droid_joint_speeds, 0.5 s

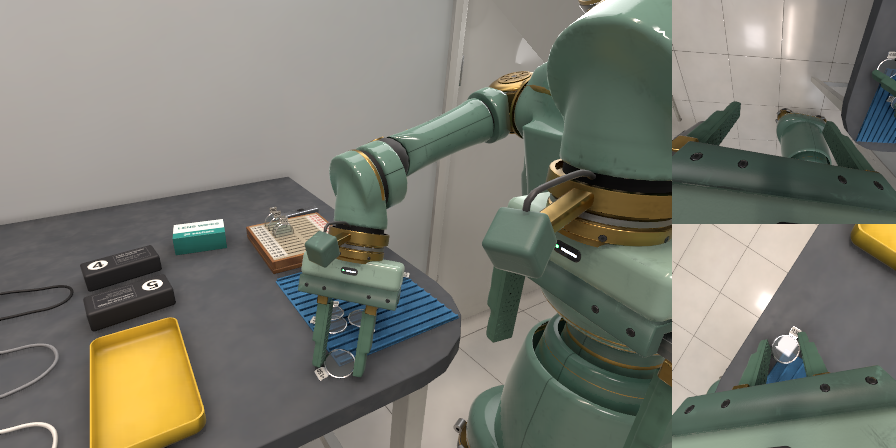R joints 90 0 -67 73 88 -99 -140, 628 91 16, 27 30 -91, 81 -58 5, 37. L joints 133 54 -101 103 145 -117 88, 532 281 136, 0 0 -100, 0 -100 0, 110. Torso joints 155. Camera 752 435 358, -30 -86 -42, -94 33 -1

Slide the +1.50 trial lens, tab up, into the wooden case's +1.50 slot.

[0.03, 0.12, -0.05, 0.35, -0.01, -0.12, 0.56, 0.70, 0.00, 0.00, 0.00, 0.00, 0.00, 0.00, 0.00, 0.00, 0.000]
